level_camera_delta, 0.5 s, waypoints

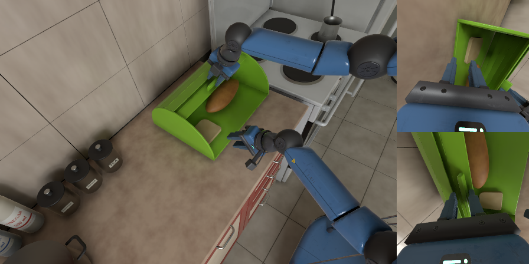R -1 581 660, -33 90 29, 67 44 -60, 29. L 55 702 464, -61 62 49, -49 -79 38, 31. Camera 764, -9 81 59, 99 11 0

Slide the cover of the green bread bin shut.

R517507487505500506500 L499485463500500501535
